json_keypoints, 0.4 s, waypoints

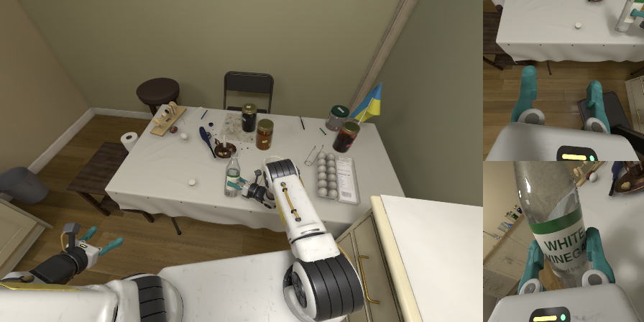R 544 -45 848, 64 77 -5, 67 -59 -45, 60. L 274 363 1030, 75 -23 -62, -42 -89 -19, 72. Camera 19 -9 1630, 63 -8 -77, -13 -99 0
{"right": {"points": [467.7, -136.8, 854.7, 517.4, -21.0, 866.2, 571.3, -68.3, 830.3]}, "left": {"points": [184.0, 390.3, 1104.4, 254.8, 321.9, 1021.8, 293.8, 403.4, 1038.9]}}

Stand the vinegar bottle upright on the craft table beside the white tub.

{"right": {"points": [439.8, -195.3, 846.5, 505.7, -93.0, 879.9, 540.8, -125.2, 818.2]}, "left": {"points": [183.8, 390.1, 1104.4, 254.7, 321.8, 1021.8, 293.7, 403.3, 1039.0]}}
